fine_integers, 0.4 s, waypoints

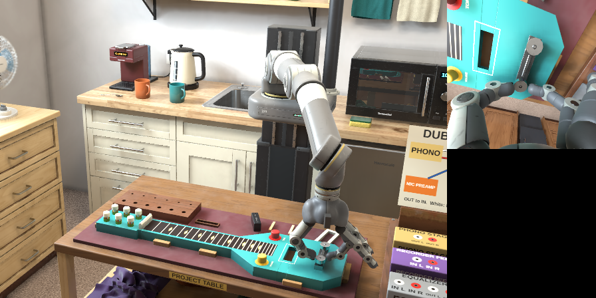R 761 298 71, 0 1 -100, -25 97 1, 24, tips 0 -25 158, 30 124 157, 0 22 160, -30 125 157. Base. Camera 1970 448 809, -88 -31 -35, -34 94 2
76115,29775,7071,-3942,31149,94,2406,0,-2497,15758,3034,12425,15697,0,2239,16003,-3034,12487,15659,0,0,0

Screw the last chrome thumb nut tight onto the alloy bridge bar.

76143,29725,7139,-16057,26984,-22,2352,0,-2484,15763,3034,12414,15738,0,2250,15995,-3034,12493,15653,102,0,1
